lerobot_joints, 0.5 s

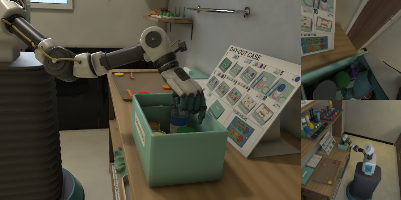R joints 51 37 60 7 -77 39, 578 -619 900, 8 4 -100, 54 -84 1, 42, tips 15 7 124, 15 86 125, 6 43 74, -10 40 66, -21 39 60. Torso joints 274. Base. Camera 295 -1249 1186, 25 91 -34, 97 -25 4
{"j1.pos": 50.7, "j2.pos": 37.4, "j3.pos": 60.2, "j4.pos": 7.3, "j5.pos": -77.2, "j6.pos": 38.9, "grip.pos": 44, "thumb_x.pos": 15.4, "thumb_y.pos": 7.3, "thumb_z.pos": 124.2, "index_x.pos": 15.4, "index_y.pos": 85.9, "index_z.pos": 125.1, "middle_x.pos": 6.2, "middle_y.pos": 43.3, "middle_z.pos": 74.0, "ring_x.pos": -10.1, "ring_y.pos": 40.2, "ring_z.pos": 65.7, "little_x.pos": -21.1, "little_y.pos": 39.3, "little_z.pos": 59.5, "t1.pos": 274.4, "forward.pos": 0.0, "left.pos": 0.0, "turn_left.pos": 0.0}

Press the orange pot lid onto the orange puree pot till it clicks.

{"j1.pos": 52.1, "j2.pos": 33.9, "j3.pos": 73.6, "j4.pos": 12.4, "j5.pos": -88.4, "j6.pos": 33.2, "grip.pos": 45, "thumb_x.pos": 15.4, "thumb_y.pos": 6.3, "thumb_z.pos": 124.2, "index_x.pos": 15.4, "index_y.pos": 86.9, "index_z.pos": 125.0, "middle_x.pos": 6.2, "middle_y.pos": 43.3, "middle_z.pos": 74.1, "ring_x.pos": -10.2, "ring_y.pos": 40.2, "ring_z.pos": 65.7, "little_x.pos": -20.8, "little_y.pos": 39.3, "little_z.pos": 59.6, "t1.pos": 274.4, "forward.pos": 0.0, "left.pos": 0.0, "turn_left.pos": 0.0}
